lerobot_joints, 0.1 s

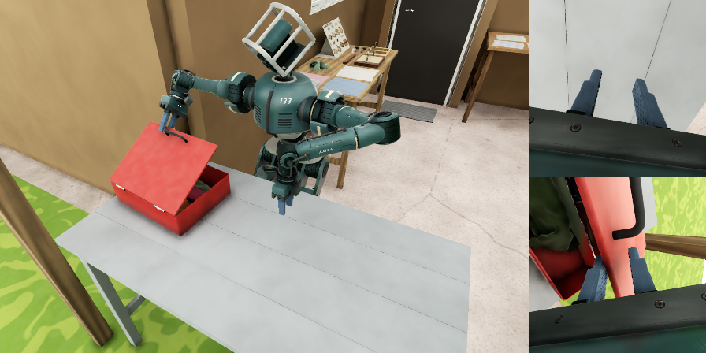R joints 106 86 -81 137 76 -78 -37, 419 -315 251, 70 1 -72, 72 -2 70, 27. L joints 119 52 -121 109 105 -78 -39, 433 246 119, 0 -1 -100, -100 -1 0, 40. Torso joints 358. Base. Camera 1109 620 833, -66 -45 -60, -55 84 -2
{"right_j1.pos": 106.4, "right_j2.pos": 85.9, "right_j3.pos": -80.7, "right_j4.pos": 136.5, "right_j5.pos": 75.6, "right_j6.pos": -78.2, "right_j7.pos": -37.2, "right_grip.pos": 25, "left_j1.pos": 119.4, "left_j2.pos": 52.2, "left_j3.pos": -120.9, "left_j4.pos": 109.3, "left_j5.pos": 105.0, "left_j6.pos": -77.8, "left_j7.pos": -38.8, "left_grip.pos": 37, "t1.pos": 358.0, "forward.pos": 0.0, "left.pos": 0.0, "turn_left.pos": 0.0}

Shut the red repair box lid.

{"right_j1.pos": 105.0, "right_j2.pos": 85.8, "right_j3.pos": -81.5, "right_j4.pos": 137.3, "right_j5.pos": 75.1, "right_j6.pos": -79.5, "right_j7.pos": -36.6, "right_grip.pos": 25, "left_j1.pos": 119.4, "left_j2.pos": 52.2, "left_j3.pos": -120.9, "left_j4.pos": 109.3, "left_j5.pos": 105.0, "left_j6.pos": -77.8, "left_j7.pos": -38.8, "left_grip.pos": 37, "t1.pos": 358.0, "forward.pos": -0.1, "left.pos": -0.1, "turn_left.pos": 0.0}
